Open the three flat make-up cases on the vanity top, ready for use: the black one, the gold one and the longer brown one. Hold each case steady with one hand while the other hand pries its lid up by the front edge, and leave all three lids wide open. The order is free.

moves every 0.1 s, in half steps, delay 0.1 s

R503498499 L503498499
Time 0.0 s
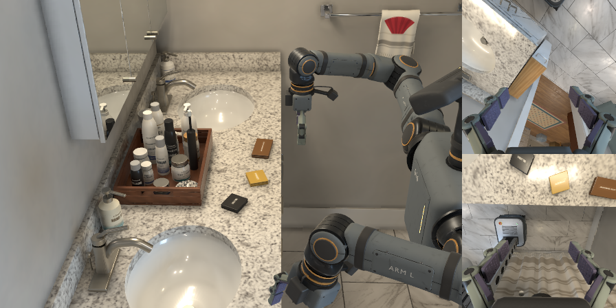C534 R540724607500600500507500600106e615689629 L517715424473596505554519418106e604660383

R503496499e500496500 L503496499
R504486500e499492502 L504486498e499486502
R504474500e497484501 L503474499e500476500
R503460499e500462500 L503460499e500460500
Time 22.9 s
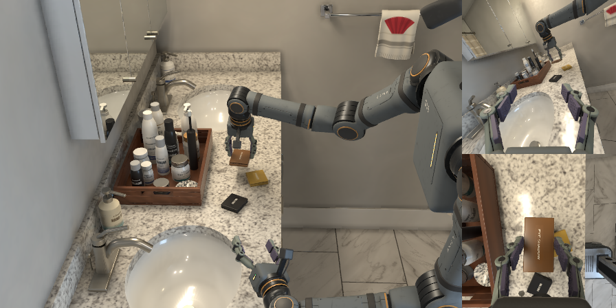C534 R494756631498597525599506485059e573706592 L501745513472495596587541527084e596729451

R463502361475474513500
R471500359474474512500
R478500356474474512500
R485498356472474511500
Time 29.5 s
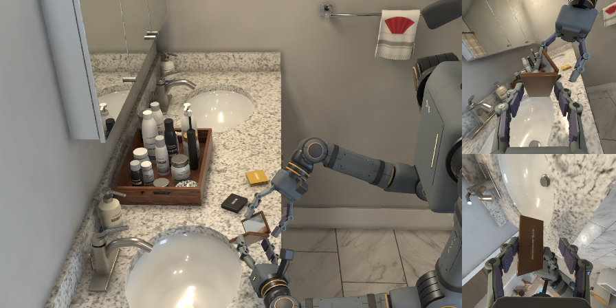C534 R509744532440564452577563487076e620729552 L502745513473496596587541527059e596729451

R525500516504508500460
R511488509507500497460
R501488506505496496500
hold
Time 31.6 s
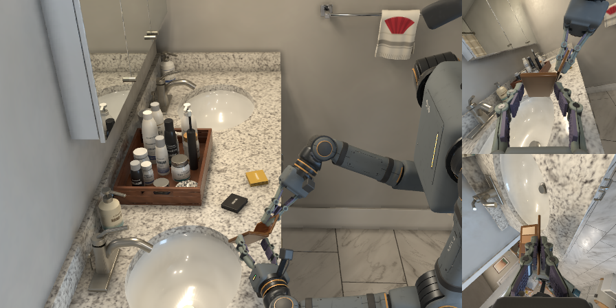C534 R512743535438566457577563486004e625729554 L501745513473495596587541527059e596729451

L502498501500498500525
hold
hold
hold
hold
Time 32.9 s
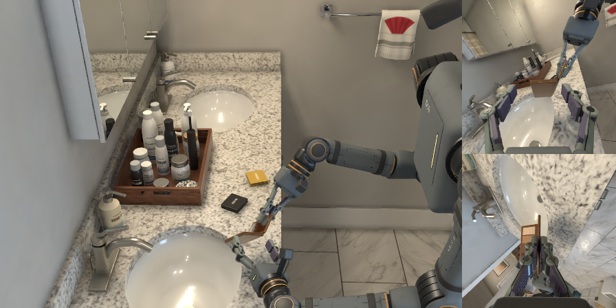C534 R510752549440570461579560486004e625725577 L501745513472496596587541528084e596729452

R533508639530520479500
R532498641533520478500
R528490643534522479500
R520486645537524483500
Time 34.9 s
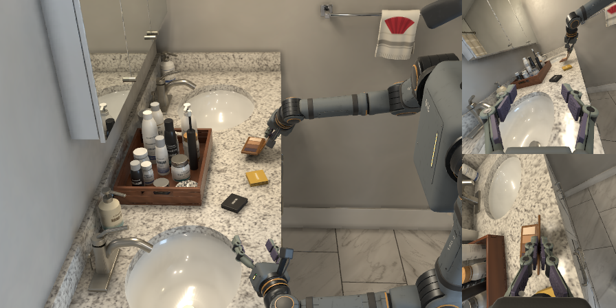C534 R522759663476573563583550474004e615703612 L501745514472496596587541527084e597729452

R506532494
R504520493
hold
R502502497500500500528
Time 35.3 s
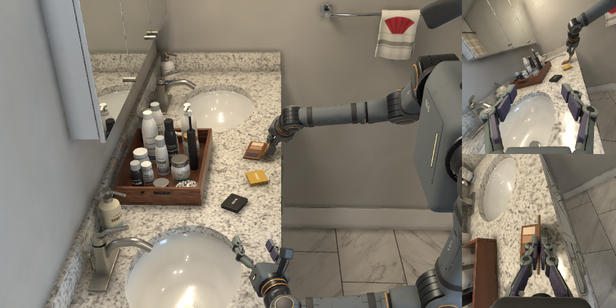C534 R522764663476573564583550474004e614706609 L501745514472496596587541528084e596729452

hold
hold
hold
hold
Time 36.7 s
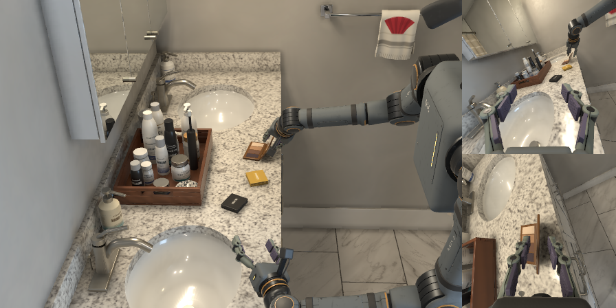C534 R522765663476573564583550474034e614706609 L501745513472495596587541527084e596729452

R509462468501500498500
R509458444499496490500
R506468430496492481540
R496484417492486471540
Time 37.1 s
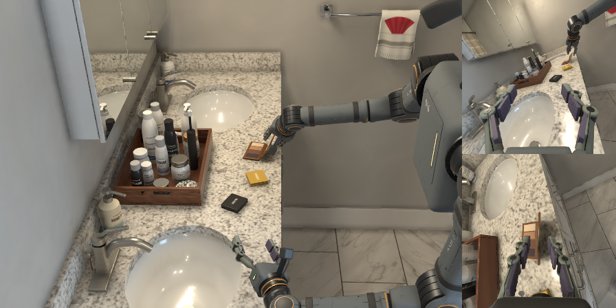C534 R523760659477573564584549475034e616705611 L501745514472495596587541527084e596729452

R486498410488480466540
R478504408485474464540
R473504405482472465535
R471500404481468467500
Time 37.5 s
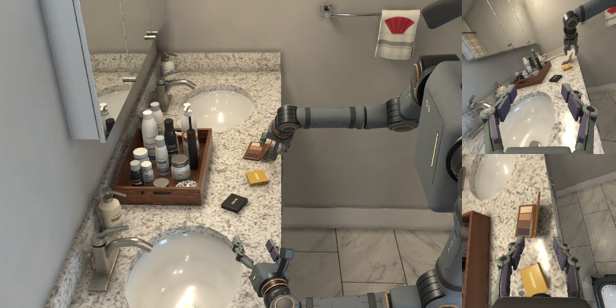C534 R521759645484580557593531481062e611710605 L501745513472496596587541528084e596729452

R470496401481468469500
R469494400480466471500
R468492401481466474500
R470496410481466478500
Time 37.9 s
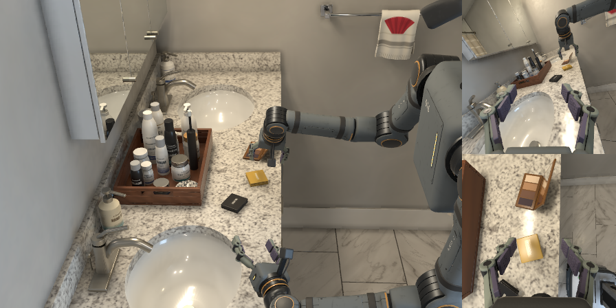C534 R515759626491589544600510500084e599718593 L501745513472496596587541528084e597729452

R475504423485470483500
R485520445489480488500
R492532464493488493500
R497526482
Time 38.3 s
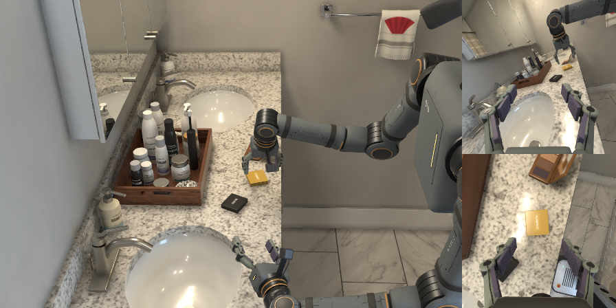C534 R511760615494593535599501515084e595720587 L501745513472496596587541528084e597729452

hold
hold
hold
hold
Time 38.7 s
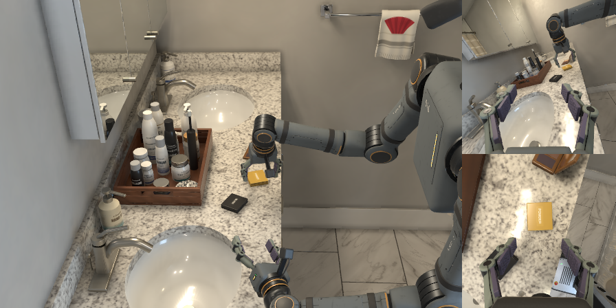C534 R510764613494594534599500517084e594720585 L501745513472496596587541528084e597729452

R497506519500496500488
R492514542500492500500
R489522566500490500500
R489524574500490500500
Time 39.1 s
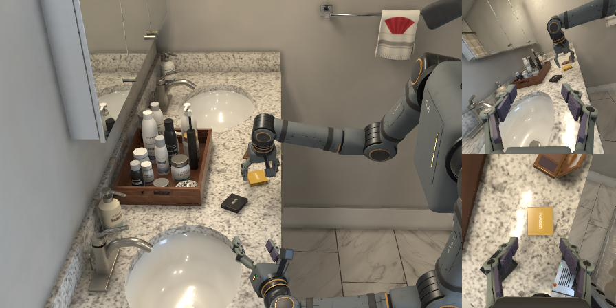C534 R509766617494594533598500520074e593720586 L501745513472495596587541528084e597729452

R491524563
R494520546
R497518527
R498512518
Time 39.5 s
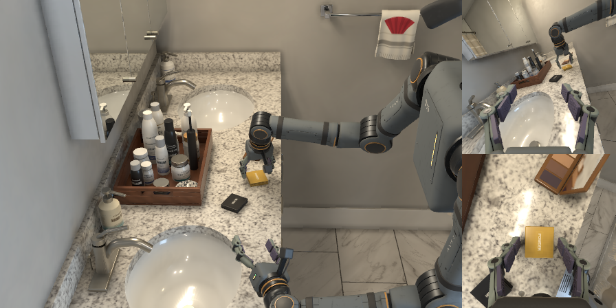C534 R507770628493594533597499523072e591716591 L501745514472496596587541527084e597729452

R499506509501500503500
R502502504
hold
hold
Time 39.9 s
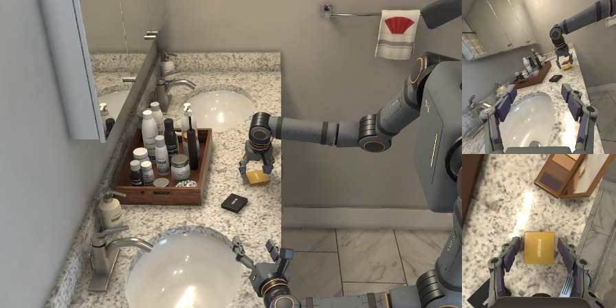C534 R507772629492594533597500523072e591716592 L501745513472496596587541527084e597729452

hold
R502496497500500500478 L502498497
hold
hold
hold
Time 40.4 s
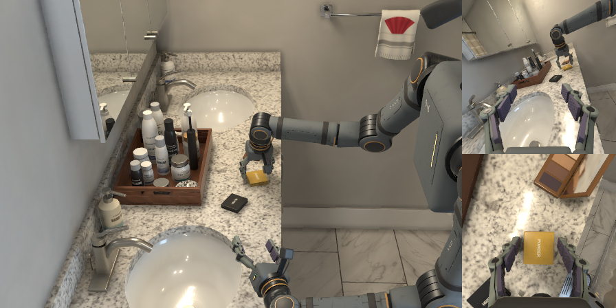C534 R507772629492594533597500523063e591716592 L501745513472495596587541528084e597729452

hold
hold
hold
hold
R500482500
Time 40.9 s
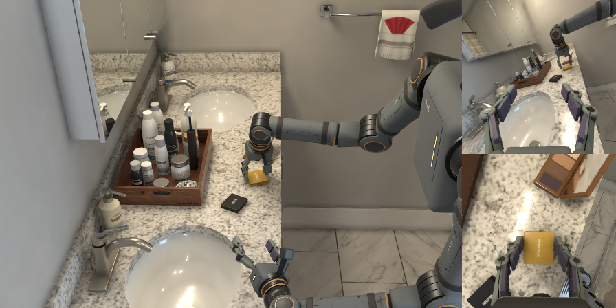C534 R507772629492594533597500523059e591716592 L501745513472496596587541527084e597729452

R500464500
R497438501
R499422497
R498420489497500501500
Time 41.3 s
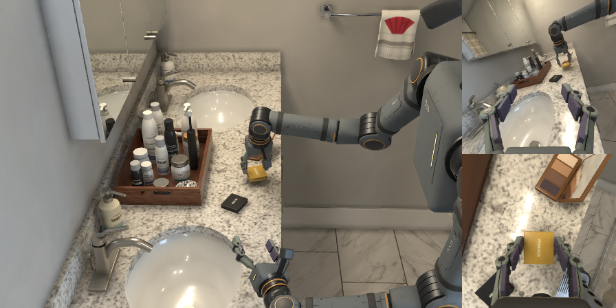C534 R507766630492594533597500523059e591715593 L501745513472495596587541527084e597729452

R496432476494498501500
R492458450487496501500
R484478424480494502500
R479500395472492503500
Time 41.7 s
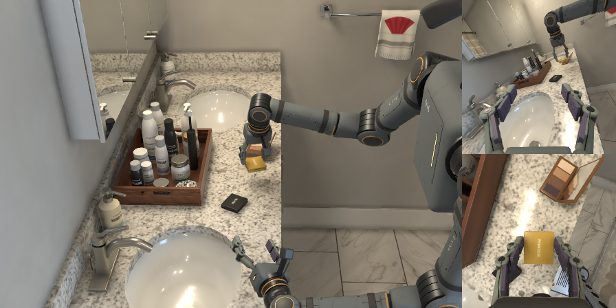C534 R505756623490596527597503525059e590714595 L501745513472496596587541527084e597729452

R476512376466492505500
R477516365462490507500
R476514362462490507500
R477510360461490506500
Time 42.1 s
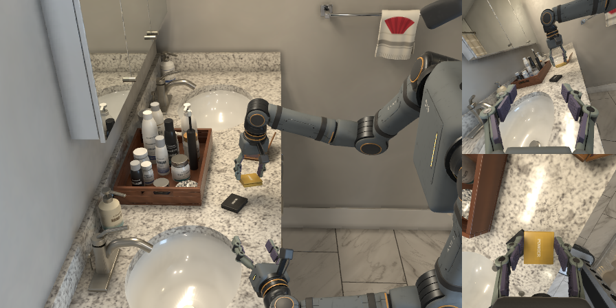C534 R500758601486599507595512529059e588717587 L501745513472496596587541528084e597729452

R481506358461490506500
R482500356460490508500
R485494356460490508500
R488486358458490507500
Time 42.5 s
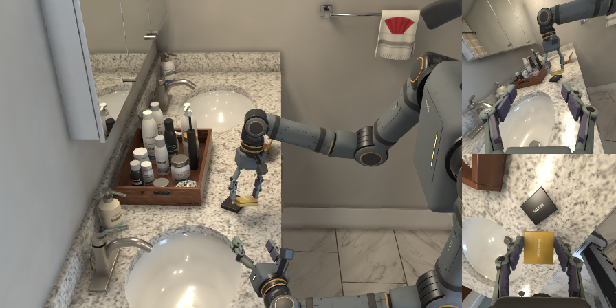C534 R497759581483598487593521530059e586719580 L501745513472496596587541528084e597729452

R490480359459488505500
R492472360459488505500
R494466359461488506500
R499460362461490506500
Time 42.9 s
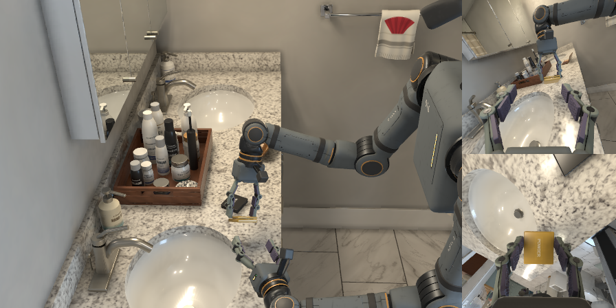C534 R494755554481590460590532530059e584722569 L501745513472495596587541528084e597729452

R506454367464490505500
R516448378469492504500
R525446390476492501500
R530450415485496502500
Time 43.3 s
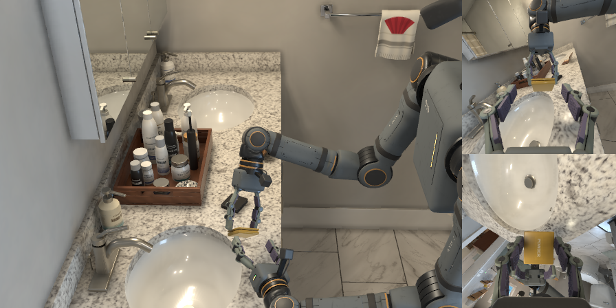C534 R496747532481581444587540528059e585724559 L501745513472495596587541528084e597729452

R528458440
R521472466496500500500
hold
R505494496
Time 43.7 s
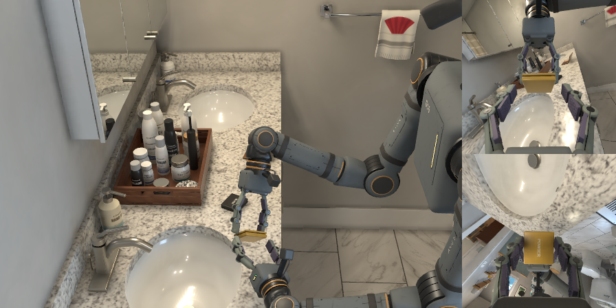C534 R499742525481579441587541527059e586724552 L502745513472495596587541528084e597729452

hold
hold
hold
L503498499500500500466
hold
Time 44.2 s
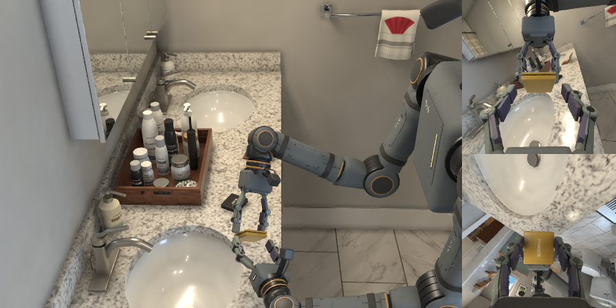C534 R499742524482578441587541527059e586724552 L501745513472495596587541528084e597729452

hold
hold
hold
hold
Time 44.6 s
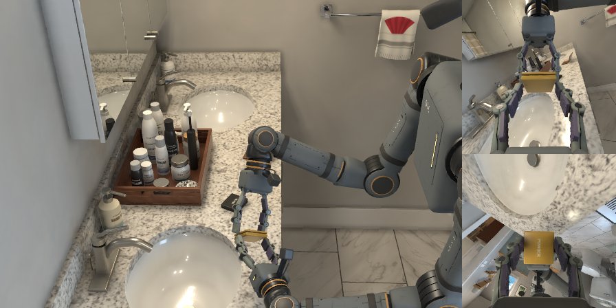C534 R499742524482578441587541527059e586724552 L501745513472496596587540527060e597729452

hold
hold
R504496500498504503500
R505496503492512509500
R507496507486520515500
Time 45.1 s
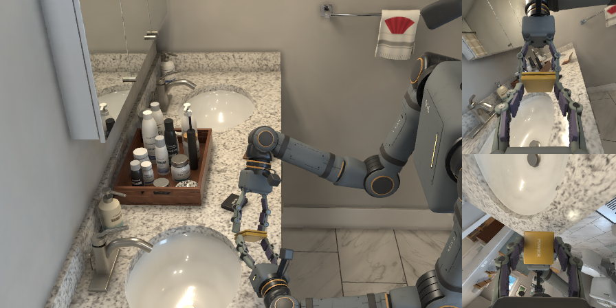C534 R499742525481578441587541526059e587724552 L501745513472495596587540527059e597729452

R509496508481524519500
R511496509480528520500 L504498500500500500500
R511496509480528520500
R511498509479530522500
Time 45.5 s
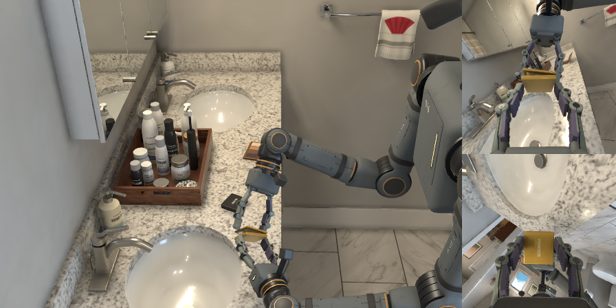C534 R500742526466570437585551511059e597728556 L501745513472496596587541527059e596729451

R511498509479530522500
R511498509479530522500
R512498507480528520500
R512498507480528520500
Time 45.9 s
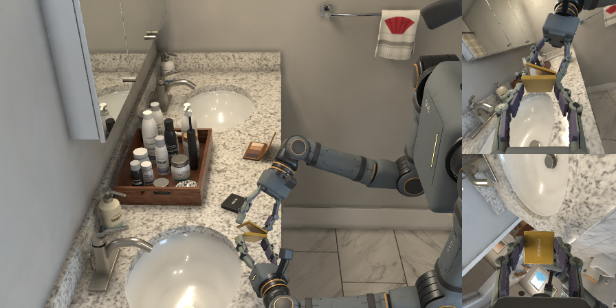C534 R502741528444554438577563486059e615729559 L501745513473496596587541527059e596729451

R510500506481526519500
R508500505486520515517
hold
hold
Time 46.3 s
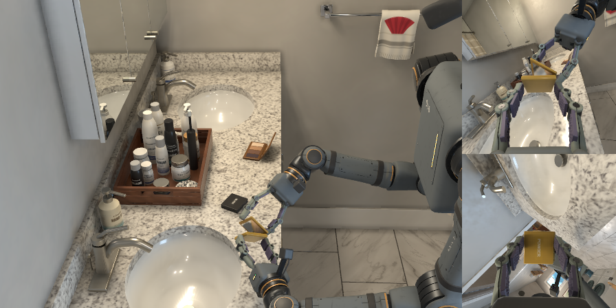C534 R503742529430542442567568469061e624729557 L502745513472496596587541527059e596729452

hold
hold
hold
R502498497504496498500
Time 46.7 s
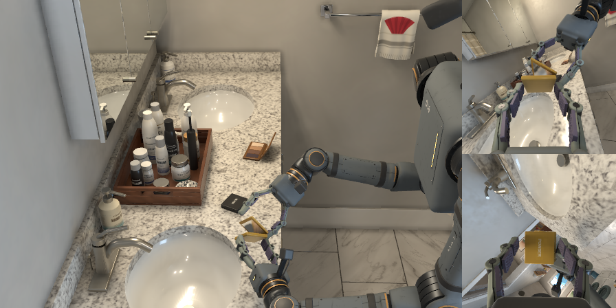C534 R503742529430541442566568469076e624729557 L501745513472496596587540527059e596729452

R500500493511486490500
R496502491515478484500
R495506490519474481500
R496506491519476481500
